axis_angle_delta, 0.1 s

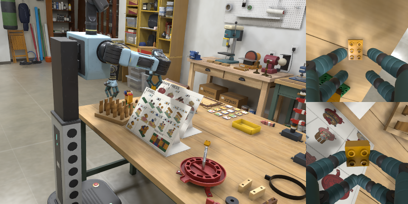R 498 -39 1032, -1 -1 -100, -71 71 0, 25, tips 18 -19 130, 19 22 131, -19 6 126, -19 -4 126. L 377 352 859, 0 0 -100, -39 92 0, 27, tips 19 22 131, 19 -21 131, -19 -21 131, -19 21 131. Base. Camera -543 -1379 1501, 58 75 -33, 80 -59 7

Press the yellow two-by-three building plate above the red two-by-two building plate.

right position: 0.3 0.4 -3.1; rotation: 0.18 -0.88 0.43 1.2; gripper: 1.0; thumb: 0.0 2.5 -1.1; index: 0.1 -4.1 -2.4; middle: 0.0 -2.2 -1.4; ring: 0.0 2.1 -1.4
left position: 0.0 -0.1 0.0; rotation: 1.00 -0.06 0.06 0.1; gripper: 2.7; thumb: 0.0 0.0 0.0; index: 0.0 0.0 0.0; middle: 0.0 -0.1 0.0; ring: 0.0 0.1 0.0
base: 0.0 0.0 0.0
